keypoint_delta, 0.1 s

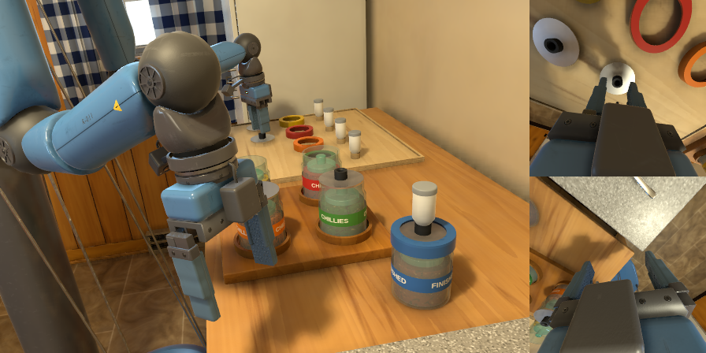R -60 285 393, 12 99 -8, -57 0 -82, 94. L -49 360 1211, 6 100 3, 49 0 -87, 39. Base. Camera 410, -4 39 92, 99 10 0

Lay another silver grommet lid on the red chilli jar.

R500500500 L501517500500501499500500499 B500500500
